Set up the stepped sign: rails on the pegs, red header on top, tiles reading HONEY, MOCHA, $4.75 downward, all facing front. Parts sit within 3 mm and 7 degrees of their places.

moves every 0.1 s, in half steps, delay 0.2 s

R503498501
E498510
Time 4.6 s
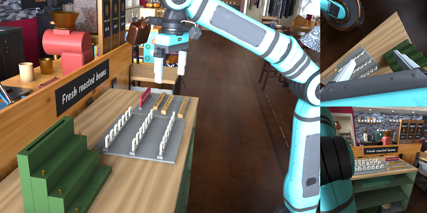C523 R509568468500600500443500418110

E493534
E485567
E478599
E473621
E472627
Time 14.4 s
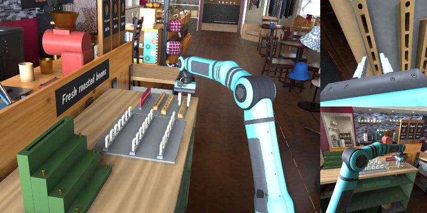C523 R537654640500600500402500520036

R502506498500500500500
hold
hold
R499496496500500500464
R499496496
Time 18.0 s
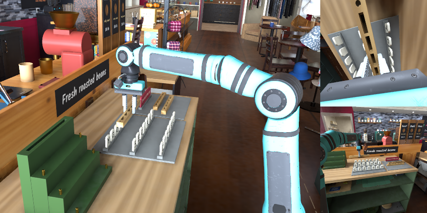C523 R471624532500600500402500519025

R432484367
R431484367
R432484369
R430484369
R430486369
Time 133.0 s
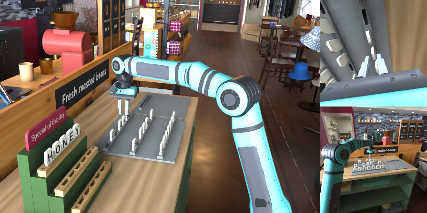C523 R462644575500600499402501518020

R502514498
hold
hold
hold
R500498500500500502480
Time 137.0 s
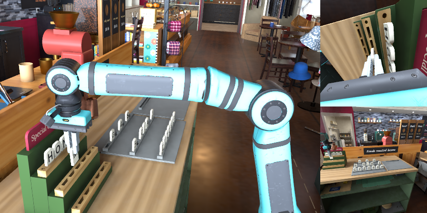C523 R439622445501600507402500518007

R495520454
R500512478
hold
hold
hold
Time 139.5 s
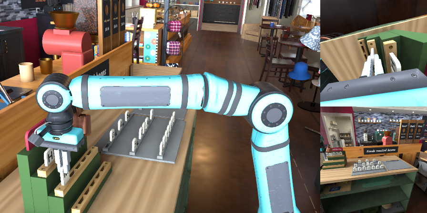C523 R437628432500600504402499518007

R504512501
R504508501
hold
R502500502
hold
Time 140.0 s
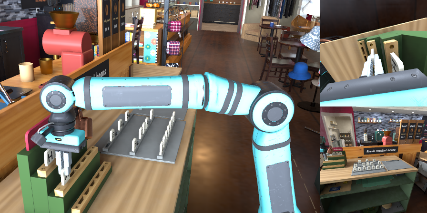C523 R437630432499600499402499518007

hold
R502498500500500500513
hold
hold
hold
R504492501
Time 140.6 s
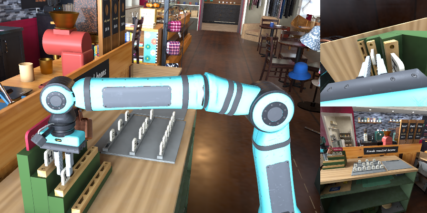C523 R437631432499600498402499518020

R504480501
R505466503
R510456510
R519456527
R539464558
R558476585
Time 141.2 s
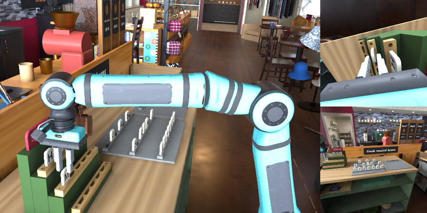C523 R438627433499600498402499518020

R574490609
R580502618
R583510623
R583514624
R583518626
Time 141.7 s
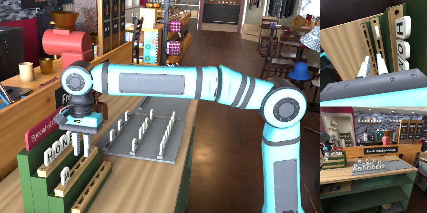C523 R448623449499600498402499518020

R583520626
R583522626
R583524626504500499500
R583524624
R583524624
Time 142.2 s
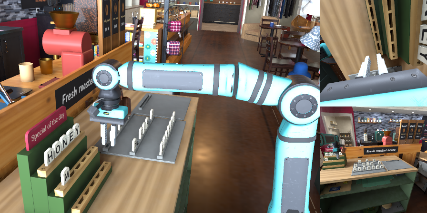C523 R464627474499600498402499518020

R581524626
R581526626
R581524626
R581524626502500498500
R583522625
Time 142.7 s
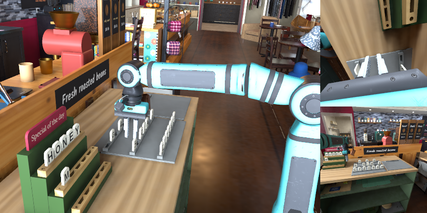C523 R479633498499600499402499518020

R583522625
R583520625
R581520626
R581520626
R579518622
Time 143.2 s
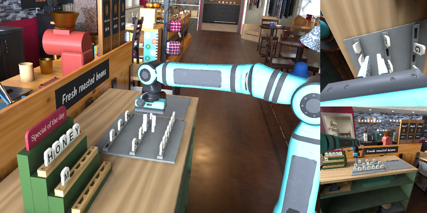C523 R495638523499600499402500518020

R574514611
R563512594
R547510571
R531508547
R517506525
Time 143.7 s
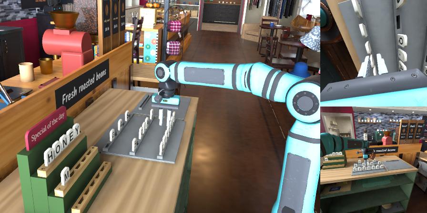C523 R510641546499600499402500518020

hold
hold
hold
hold
hold
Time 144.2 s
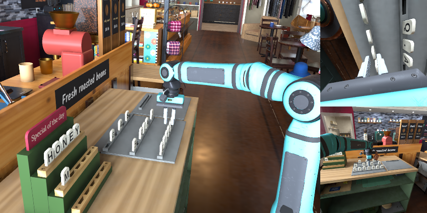C523 R514643553500600499402500518020

hold
R499496496
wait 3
R501500496
R499510496
R499522496
R500530498
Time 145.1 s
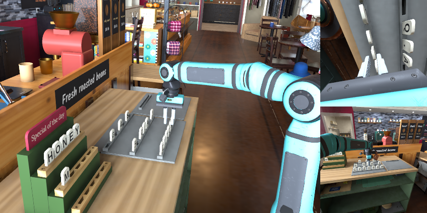C523 R514643552500600500402500518020

R500530498
R502522498
R502516498
hold
hold
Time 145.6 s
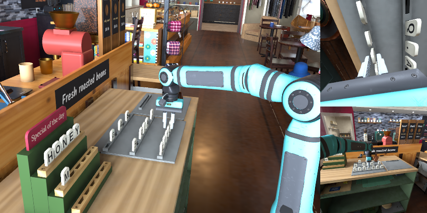C523 R514648552500600499402500518020

hold
R502498498500502500480
hold
hold
hold
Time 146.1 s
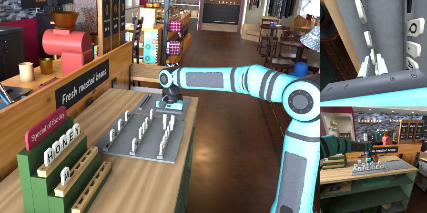C523 R514649552500600499402500518018

R500494500
R500482500
R500462498
R499428494
R494400489
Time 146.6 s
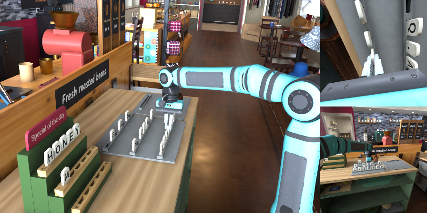C523 R514648552500600499402500519007

R481386477502500500500
R468388459
R449408434
R432432413502498500500
R421458395
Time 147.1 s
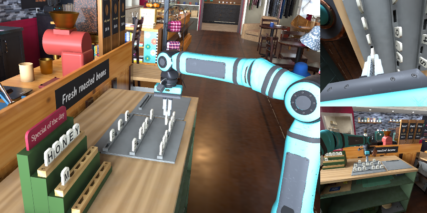C523 R510629548500600500402500519007

R415476386502500500500
R414490380
R416496378502500500500
R417500375
R418500373
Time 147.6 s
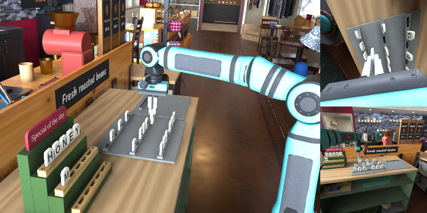C523 R494622528501600502402500519007

R418498373500500502500
R420496371500500502500
R420492371
R422492371502500500500
R422490373
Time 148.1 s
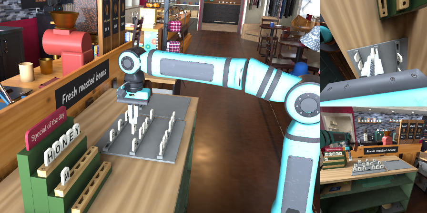C523 R478622503501600504402500518007

R422490373
R424490372500500500500
R424492373500500502500
R423496371
R423498373502500502500
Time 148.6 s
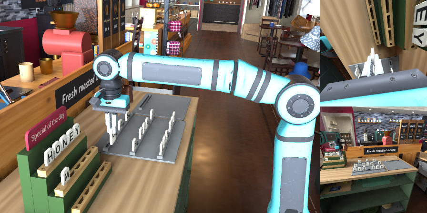C523 R462620478502600505402501518007

R422506375
R424512379
R431520392
R443524410
R461524439
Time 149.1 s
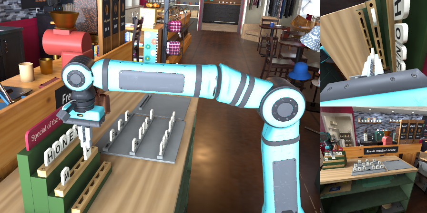C523 R446621453501600507402500518007

R476524464
R491514484
hold
hold
hold
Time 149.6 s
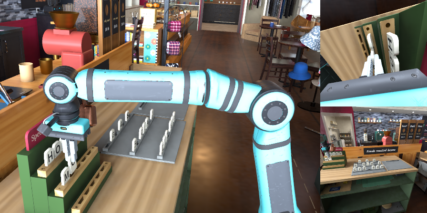C523 R439626443501600507402500518007

R502498500
hold
hold
hold
hold
R505496503
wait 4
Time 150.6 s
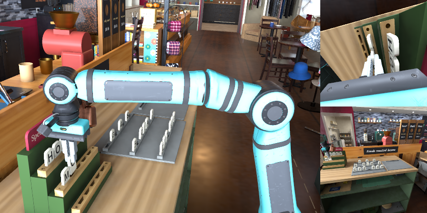C523 R439626443501600507402500518007

R502498502
R502500500500500502500
R502504500
R502504500
R502504500
R502504500
R504504499498500502500
R504506501492500502500
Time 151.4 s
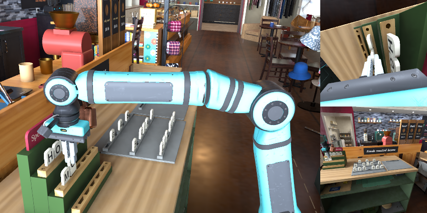C523 R439627442500600507402499518007

R505506505486500503500
R503508505
R503508504492500502500
R502510502
R502510502
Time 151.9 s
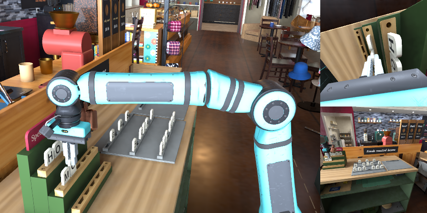C523 R439629443499600502402499518007

hold
hold
R504498499
hold
hold
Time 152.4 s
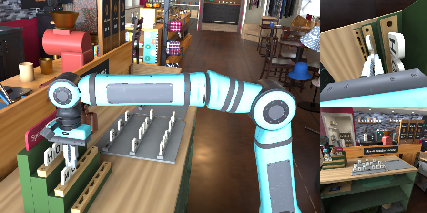C523 R439631443499600500402499518007

hold
R502496502500500500513
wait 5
R504492499
R502478500
R507464503
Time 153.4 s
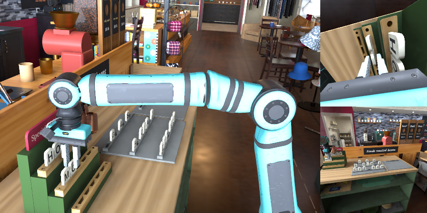C523 R439631443499600500402499518020

R512456512
R530458529
R553466555
R578482579
R595498596
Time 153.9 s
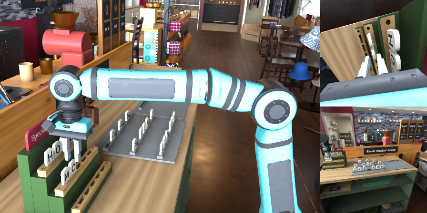C523 R441625444499600500402499518020

R603512605
R606524608
R606532608
R605536606
R605538606
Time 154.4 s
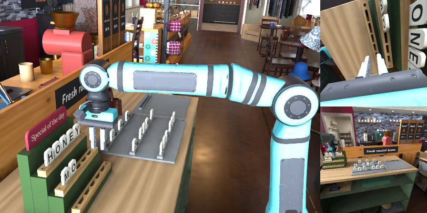C523 R458625462499600500402499518020

R605540606
R605540607500500498500
R605540607
R607538606
R607536606
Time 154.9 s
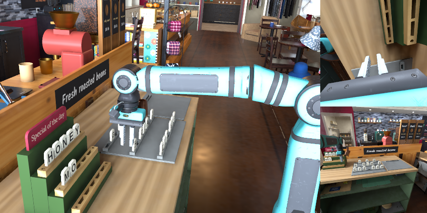C523 R478633484499600500402499518020

R604530603
R597524594
R582518580
R562514560
R540510539
